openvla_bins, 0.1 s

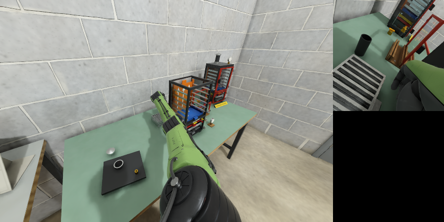R 15 39 891, -1 85 53, 82 -30 48, 29, tips 16 17 107, 16 77 108, 7 44 74, -10 40 66. Base. Head -65 32. Camera 1305, 0 -85 -53

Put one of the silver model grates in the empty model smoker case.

128 133 132 129 128 128 76 128 128 128 128 128 128 128 128 128 128 128 128 128 128 128 128 128
